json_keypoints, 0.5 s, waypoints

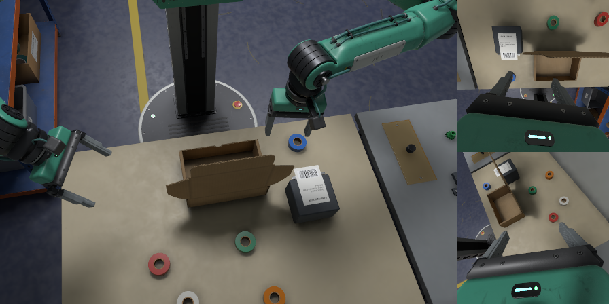R 574 -302 1094, 21 61 -76, 94 -34 -1, 109. L 525 138 1088, 11 -5 -99, -18 -98 3, 84. Base. Camera 933 -131 1860, -43 14 -89, 19 98 6
{"right": {"points": [547.8, -375.2, 1185.8, 513.1, -279.8, 1095.1, 634.1, -323.8, 1093.8]}, "left": {"points": [512.2, 143.6, 1207.0, 516.3, 86.9, 1089.3, 534.7, 189.2, 1086.5]}, "base": [0.0, 0.0, 0.000]}

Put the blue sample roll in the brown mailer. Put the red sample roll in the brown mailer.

{"right": {"points": [610.4, -312.5, 1057.1, 604.3, -229.9, 955.9, 687.2, -292.6, 953.1]}, "left": {"points": [404.2, 256.0, 1063.7, 410.6, 190.2, 950.9, 459.5, 281.9, 948.1]}, "base": [-0.1, 0.2, 0.000]}
